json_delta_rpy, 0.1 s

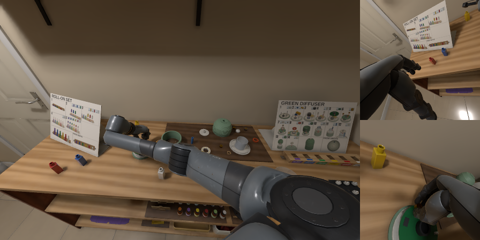R 687 -50 60, -1 0 -100, 40 -92 0, 9, tips 16 34 123, 25 60 124, 6 60 124, -13 42 57. L 428 429 291, -1 1 -100, -100 0 1, 96, tips 17 13 122, 29 -106 123, 6 -107 125, -18 -107 121. Base. Head -25 38. Camera 129 -35 611, 71 -34 -62, -43 -90 0

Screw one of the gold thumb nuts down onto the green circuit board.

{"right": {"position": {"x": 0.1, "y": -0.2, "z": -0.3}, "rotation": {"roll": 0.1, "pitch": -0.1, "yaw": -0.1}, "grip": 0.00, "thumb": {"thumb_x": -0.8, "thumb_y": -2.1, "thumb_z": 0.6}, "index": {"index_x": -0.1, "index_y": 1.6, "index_z": 0.5}, "middle": {"middle_x": 0.0, "middle_y": 1.0, "middle_z": 0.5}}}
